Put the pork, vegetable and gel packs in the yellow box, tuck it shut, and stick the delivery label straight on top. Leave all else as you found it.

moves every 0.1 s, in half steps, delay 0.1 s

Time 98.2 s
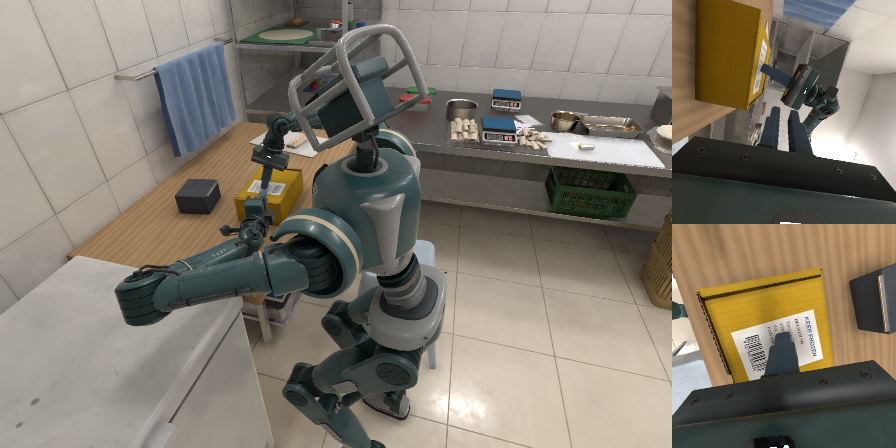C536 R434666528471594482405475521000e518612570 L442651492503500600499400500013e408630373

R550492490e541498504
R550506490e540498502
R526520493e521506503
R506520498
R500510500
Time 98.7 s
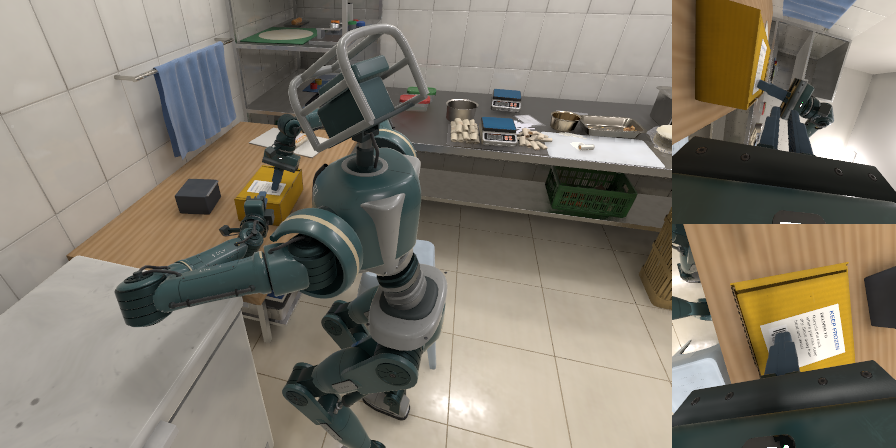C536 R443667526471594481406475521000e526612571 L442651492503500600500400500013e408630373

hold
hold
R501480501500500497540 L497490487
R502452506500500497540 L493480474500500500540e506478468
R507432532500500500540 L492472467501500501540
R515432562500500500540 L494472466500500500540
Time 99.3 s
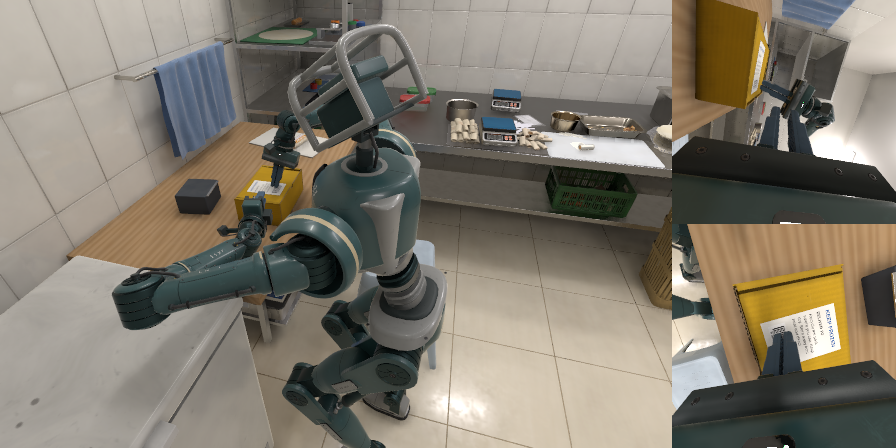C536 R444662527472594482405476521007e526611571 L441649490503500600500400500014e409628369

R519446585500500500540 L496478471500500500537
R521462596500500500535 L496484477
R522468601e538504498 L498490489
R522470601
R524470602 L500500500
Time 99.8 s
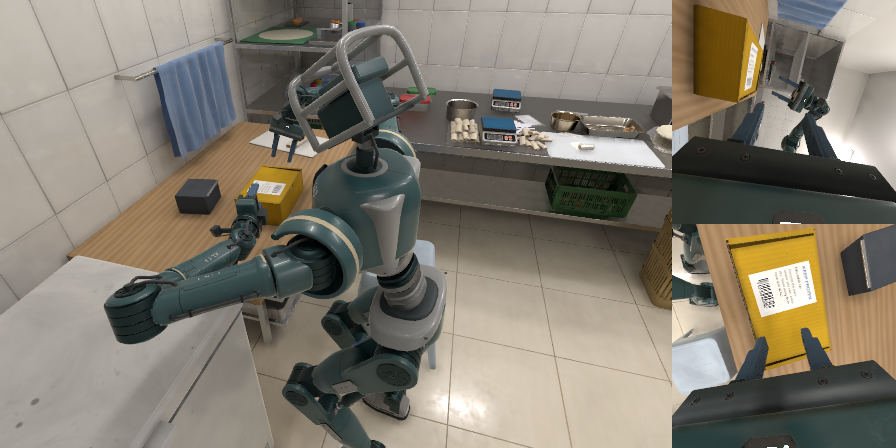C536 R449648550471594481405476521052e537612571 L440644483503500600500400500059e412624360

R524472599
R518476583
R513482563
R506490534
hold
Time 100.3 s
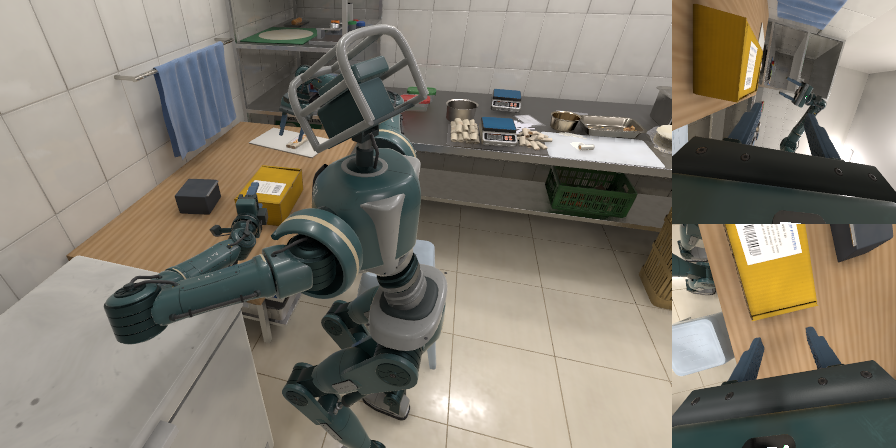C536 R454641574472594481405476521060e540613571 L440644483503500600500400500060e412624360

hold
hold
R500500500
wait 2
L499500499
hold
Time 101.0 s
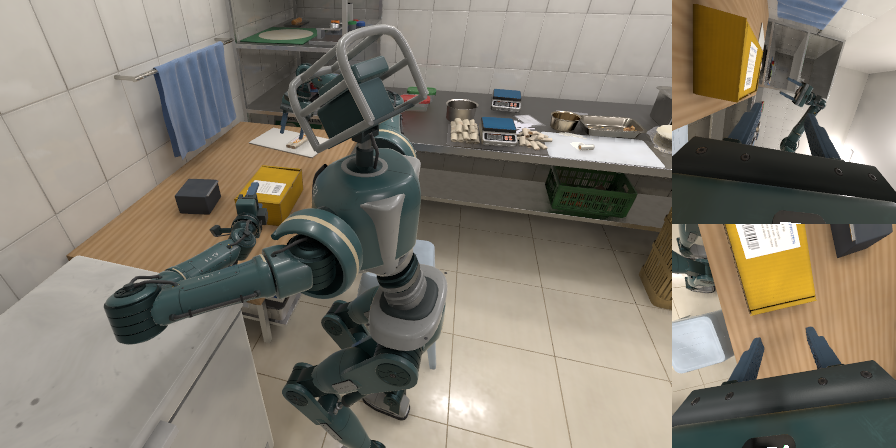C536 R454641575472594482405476521060e540613571 L440644483503500600500400500060e412625360

hold
hold
hold
hold
hold
